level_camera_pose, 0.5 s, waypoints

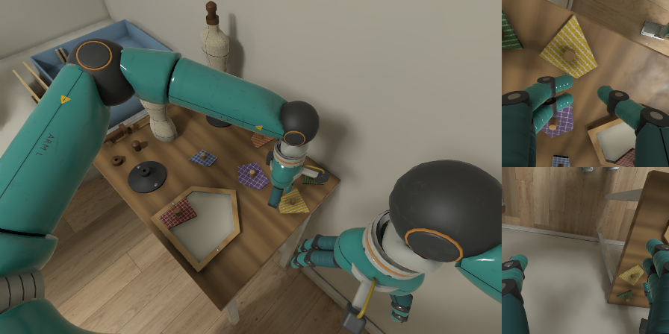R 143 412 88, 0 100 0, -85 0 53, 126, tips 0 -75 146, 12 74 147, -12 74 147. L 77 555 313, -1 100 1, -43 0 -90, 26, tips 0 22 146, 12 -21 147, -12 -21 146. Base. Camera 1418, 1 82 57, 100 -2 0
R536603272500600500415500553126t500500500i500500500m500500500 L519639328499600501457500410026t500500500i500500500m500500500 B500500500

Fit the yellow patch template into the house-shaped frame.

L529640330501600500459501409026
